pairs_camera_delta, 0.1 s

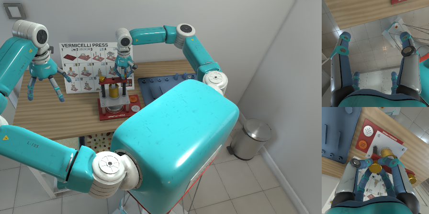R -194 -167 1110, -12 68 72, -99 -10 -7, 22, tips 0 -16 123, 17 0 123, 0 19 123, -19 0 123. L -401 -69 770, -11 67 73, 67 -49 56, 126, tips 0 73 123, 73 0 123, 0 -73 123, -73 0 123. Base. Camera 973, 12 -67 -73

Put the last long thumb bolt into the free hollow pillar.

R: position x=-1 y=+4 z=+4 rotation rx=+0.0 ry=+0.1 rz=+0.0 grip=-15 thumb thumb_x=+0 thumb_y=+6 thumb_z=-3 index index_x=-8 index_y=+0 index_z=-4 middle middle_x=+0 middle_y=-9 middle_z=-3 ring ring_x=+8 ring_y=+0 ring_z=-4 | L: position x=+0 y=+0 z=+0 | base forward=+0 left=+0 turn_left=+0.0
